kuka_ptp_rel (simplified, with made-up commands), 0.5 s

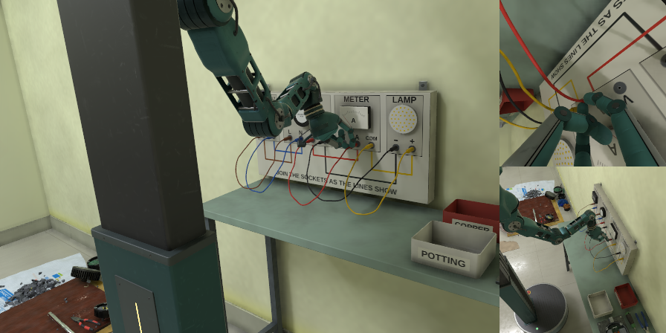R joints -10 32 77 -24 -110 5, 640 -11 1040, 66 -33 -68, 75 21 63, 17, tips 0 29 106, 9 5 154, -9 5 154. Torso joints 824. Base. Camera -543 -621 1357, 73 63 -26, 63 -77 -9

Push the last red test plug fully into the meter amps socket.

PTP_REL {A1 8.38, A2 -0.99, A3 4.86, A4 19.41, A5 -0.78, A6 -1.50}
GRIP(19.5)
